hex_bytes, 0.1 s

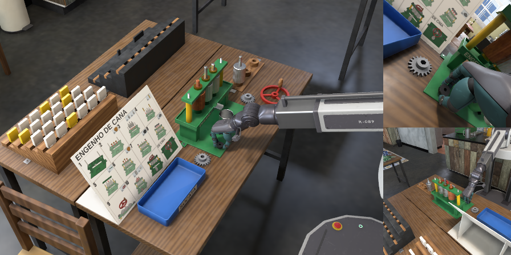R 108 1295 1211, 0 100 0, -86 0 51, 21, tips 15 28 122, 24 65 123, 6 64 123, -7 29 64, -17 31 56. Base. Camera 1324, 0 70 71, 100 0 0

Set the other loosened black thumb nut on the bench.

7FA802813800800800EF0800800800800800800800800800800800800800800800800800800
